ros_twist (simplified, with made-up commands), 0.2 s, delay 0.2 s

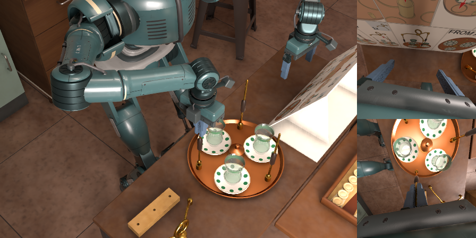R 403 -138 184, 0 -1 -100, 99 17 0, 5. L 378 302 131, -1 1 -100, 0 -100 -1, 110. Base. Camera 937 -657 1119, -49 41 -77, 64 76 -1

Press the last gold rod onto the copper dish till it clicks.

right_twist: {linear: {x: 0.001, y: 0.000, z: -0.004}, angular: {x: 0.00, y: 0.00, z: 0.00}}
right_gripper: {position: 0.000}
left_twist: {linear: {x: 0.000, y: 0.000, z: 0.000}, angular: {x: 0.00, y: 0.00, z: 0.00}}
left_gripper: {position: 0.110}
cmd_vel: {linear: {x: 0.000, y: 0.000}, angular: {z: 0.00}}
